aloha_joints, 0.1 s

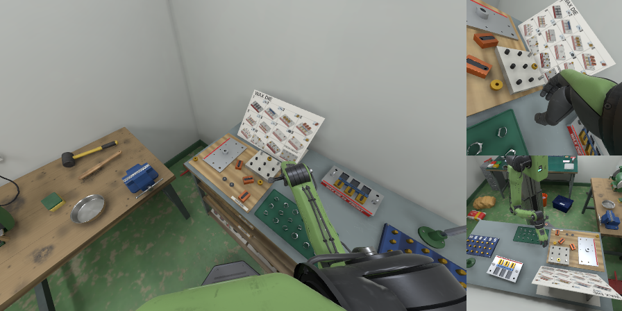R joints 0 22 117 -83 19, 463 -308 102, -3 -19 -98, 96 -27 2, 39, tips 15 20 124, 23 74 125, 7 74 125, -10 40 66. Torso joints 822. Base. Camera 125 -13 722, 63 -10 -77, -15 -99 0
[-0.002, 0.382, 2.046, -1.457, 0.327, 0.41, 0.015, 0.020, 0.124, 0.023, 0.074, 0.125, 0.007, 0.074, 0.125, -0.010, 0.040, 0.066, 0.822, 0.000, 0.000, 0.000]

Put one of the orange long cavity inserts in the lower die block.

[-0.003, 0.382, 2.047, -1.453, 0.322, 0.41, 0.015, 0.020, 0.124, 0.023, 0.074, 0.125, 0.007, 0.073, 0.125, -0.010, 0.040, 0.066, 0.822, 0.000, 0.000, 0.099]
